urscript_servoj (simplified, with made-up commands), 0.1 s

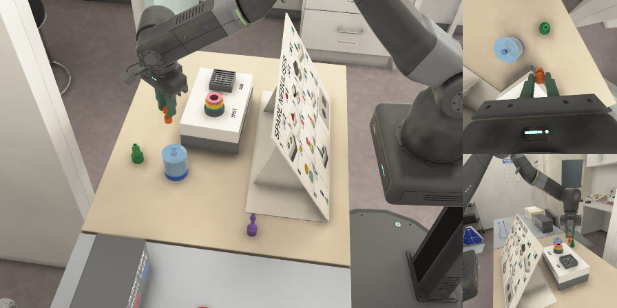R joints 0 57 64 0 59 -48, 680 -69 930, 0 0 -100, 75 -67 0, 22. Torso joints 524. Base. Camera 511 755 1737, 1 -65 -76, -100 -3 1
servoj([0.0049, 0.9919, 1.1133, -0.0036, 1.0329, -0.8450])
rq_move(205)
set_torso([0.524])
set_base([0.000, 0.000, 0.0000])

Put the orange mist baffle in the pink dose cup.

servoj([0.0267, 0.8717, 1.2187, -0.0033, 1.0485, -0.9542])
rq_move(208)
